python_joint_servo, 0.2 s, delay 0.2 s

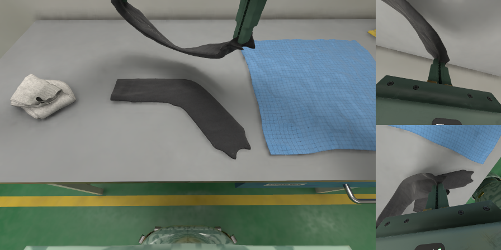R joints 131 27 -79 96 -120 134 82, 534 -98 316, 0 2 -100, -84 -54 -1, 2. L joints 129 35 -85 91 113 -101 88, 690 155 318, 50 -8 -86, 3 100 -7, 3. Torso joints 100. Base. Head 0 60. Camera 256 0 472, 50 0 -87, 0 -100 0
right.servo_j([2.279, 0.468, -1.374, 1.684, -2.101, 2.340, 1.428])
right.gripper.move(0.002)
left.servo_j([2.260, 0.604, -1.479, 1.592, 1.966, -1.768, 1.541])
left.gripper.move(0.003)
torso.move(0.100)
base.move(0.000, 0.000, 0.000)
head.move(-0.001, 1.048)

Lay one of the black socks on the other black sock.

right.servo_j([2.269, 0.491, -1.367, 1.721, -2.100, 2.338, 1.443])
right.gripper.move(0.004)
left.servo_j([2.263, 0.610, -1.485, 1.627, 1.966, -1.768, 1.570])
left.gripper.move(0.004)
head.move(-0.001, 1.046)
